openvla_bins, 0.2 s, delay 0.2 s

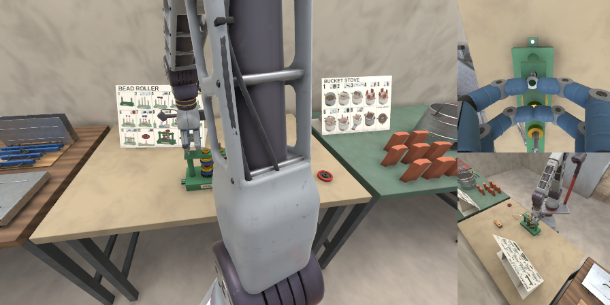R -123 -18 630, 1 80 61, -14 -60 79, 9, tips 19 -14 131, 18 11 131, -18 6 129, -18 -6 129. Head -56 37. Camera 530, 0 -80 -60

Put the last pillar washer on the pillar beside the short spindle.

128 133 132 128 128 128 0 128 128 128 128 128 128 128 128 128 128 128 128 128 128
